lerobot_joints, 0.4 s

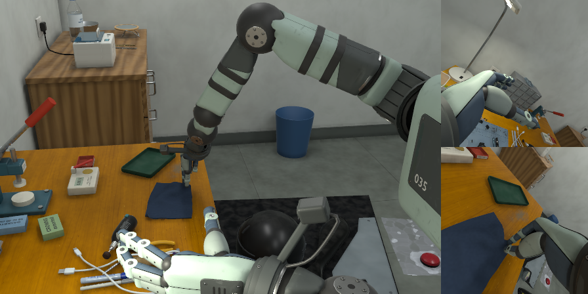R joints 120 17 -21 96 17 -2 64, 467 -508 31, 12 7 -99, 4 -100 -7, 0, tips 11 29 105, 14 43 106, 5 37 57, -9 34 51. L joints 138 47 13 128 -45 27 7, 523 110 334, 32 -95 3, -95 -32 4, 81, tips 13 10 103, 18 -89 104, 3 -89 105, -11 -90 102. Torso joints 655. Camera 527 520 628, -13 -89 -44, -99 14 0
{"right_j1.pos": 119.5, "right_j2.pos": 16.7, "right_j3.pos": -20.7, "right_j4.pos": 95.8, "right_j5.pos": 16.8, "right_j6.pos": -2.2, "right_j7.pos": 64.2, "right_grip.pos": 0, "right_thumb_x.pos": 10.7, "right_thumb_y.pos": 28.6, "right_thumb_z.pos": 105.3, "right_index_x.pos": 14.1, "right_index_y.pos": 43.2, "right_index_z.pos": 105.6, "right_middle_x.pos": 5.3, "right_middle_y.pos": 36.6, "right_middle_z.pos": 57.4, "right_ring_x.pos": -8.7, "right_ring_y.pos": 34.1, "right_ring_z.pos": 51.4, "left_j1.pos": 138.1, "left_j2.pos": 46.8, "left_j3.pos": 13.4, "left_j4.pos": 128.4, "left_j5.pos": -45.0, "left_j6.pos": 27.3, "left_j7.pos": 7.3, "left_grip.pos": 100, "left_thumb_x.pos": 12.6, "left_thumb_y.pos": 10.3, "left_thumb_z.pos": 103.3, "left_index_x.pos": 17.8, "left_index_y.pos": -89.0, "left_index_z.pos": 104.3, "left_middle_x.pos": 3.3, "left_middle_y.pos": -89.5, "left_middle_z.pos": 105.3, "left_ring_x.pos": -10.6, "left_ring_y.pos": -90.1, "left_ring_z.pos": 102.1, "t1.pos": 654.6}

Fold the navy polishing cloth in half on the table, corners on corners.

{"right_j1.pos": 116.4, "right_j2.pos": 14.4, "right_j3.pos": -19.4, "right_j4.pos": 92.0, "right_j5.pos": 19.8, "right_j6.pos": -7.7, "right_j7.pos": 66.0, "right_grip.pos": 0, "right_thumb_x.pos": 12.6, "right_thumb_y.pos": 36.1, "right_thumb_z.pos": 103.5, "right_index_x.pos": 15.1, "right_index_y.pos": 36.7, "right_index_z.pos": 103.7, "right_middle_x.pos": 5.3, "right_middle_y.pos": 36.6, "right_middle_z.pos": 58.1, "right_ring_x.pos": -8.7, "right_ring_y.pos": 34.1, "right_ring_z.pos": 51.3, "left_j1.pos": 138.1, "left_j2.pos": 46.8, "left_j3.pos": 13.4, "left_j4.pos": 128.5, "left_j5.pos": -45.0, "left_j6.pos": 27.3, "left_j7.pos": 7.3, "left_grip.pos": 100, "left_thumb_x.pos": 12.6, "left_thumb_y.pos": 10.3, "left_thumb_z.pos": 103.3, "left_index_x.pos": 17.8, "left_index_y.pos": -89.0, "left_index_z.pos": 104.3, "left_middle_x.pos": 3.3, "left_middle_y.pos": -89.5, "left_middle_z.pos": 105.3, "left_ring_x.pos": -10.6, "left_ring_y.pos": -90.1, "left_ring_z.pos": 102.1, "t1.pos": 654.6}
